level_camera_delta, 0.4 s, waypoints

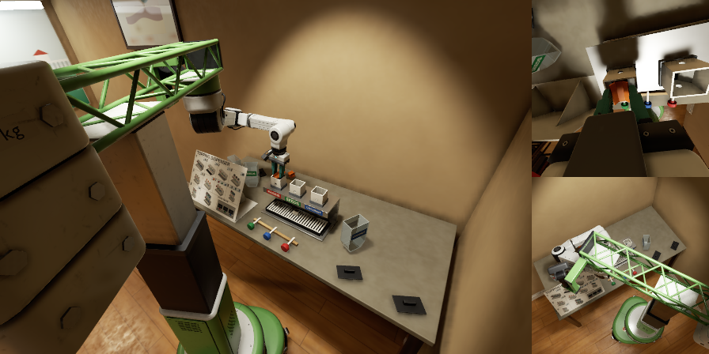R 11 650 1003, -7 100 6, 78 10 -62, 32. Base. Camera 890, -4 55 83, 100 8 0

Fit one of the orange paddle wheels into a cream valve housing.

R501507500500500500490 B500500500
